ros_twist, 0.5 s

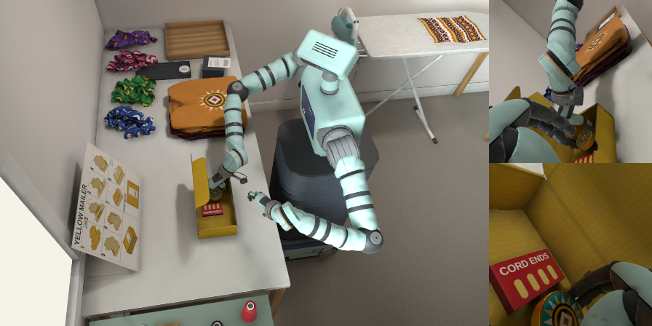R 495 161 38, 1 1 -100, 96 26 1, 50, tips 13 7 104, 18 70 105, 3 69 105. L 349 316 172, 13 -22 -97, -48 84 -26, 60, tips 13 -3 104, 18 -75 106, 3 -76 105. Base. Camera 555 971 1368, -12 -58 -81, -99 16 4

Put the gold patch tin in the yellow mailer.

right_twist: {linear: {x: 0.000, y: -0.004, z: -0.034}, angular: {x: 0.00, y: 0.00, z: -0.01}}
right_gripper: {position: 0.035}
right_thumb: {thumb_x: 0.000, thumb_y: 0.008, thumb_z: -0.003}
right_index: {index_x: 0.000, index_y: -0.006, index_z: -0.001}
right_middle: {middle_x: 0.000, middle_y: -0.002, middle_z: -0.002}
left_twist: {linear: {x: 0.000, y: 0.001, z: 0.000}, angular: {x: 0.00, y: 0.00, z: 0.00}}
left_gripper: {position: 0.060}
left_thumb: {thumb_x: 0.000, thumb_y: 0.000, thumb_z: 0.000}
left_index: {index_x: 0.000, index_y: 0.000, index_z: 0.000}
left_middle: {middle_x: 0.000, middle_y: 0.000, middle_z: 0.000}
cmd_vel: {linear: {x: 0.000, y: 0.000}, angular: {z: 0.000}}
